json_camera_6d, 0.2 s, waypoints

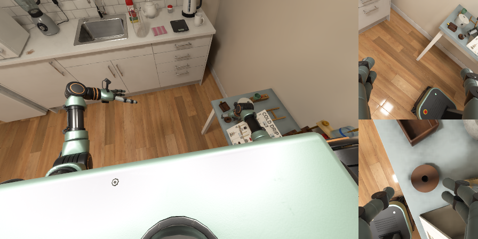R 379 -12 916, 1 21 98, 100 6 -2, 74, tips 0 -46 146, 12 45 147, -12 45 147. L -299 -131 699, 65 -5 76, 69 46 -56, 126, tips 0 75 145, 12 -74 147, -12 -74 147. Base. Camera 890, 0 -43 -90
{"right": {"position": [0.379, -0.012, 0.916], "rotation": [0.062, -0.975, 0.213, 0.998, 0.058, -0.025], "gripper": 0.074, "thumb": [0.000, -0.046, 0.146], "index": [0.012, 0.045, 0.147], "middle": [-0.012, 0.045, 0.147]}, "left": {"position": [-0.299, -0.131, 0.699], "rotation": [0.320, -0.889, -0.328, 0.694, 0.456, -0.558], "gripper": 0.126, "thumb": [0.000, 0.075, 0.145], "index": [0.012, -0.074, 0.147], "middle": [-0.012, -0.074, 0.147]}, "base": [0.000, 0.000, 0.000]}

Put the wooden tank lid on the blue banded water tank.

{"right": {"position": [0.380, -0.008, 0.924], "rotation": [0.062, -0.976, 0.210, 0.998, 0.058, -0.028], "gripper": 0.074, "thumb": [0.000, -0.047, 0.146], "index": [0.012, 0.045, 0.147], "middle": [-0.012, 0.045, 0.147]}, "left": {"position": [-0.299, -0.130, 0.699], "rotation": [0.319, -0.889, -0.329, 0.693, 0.456, -0.558], "gripper": 0.126, "thumb": [0.000, 0.075, 0.145], "index": [0.012, -0.074, 0.147], "middle": [-0.012, -0.074, 0.147]}, "base": [0.000, 0.000, 0.000]}
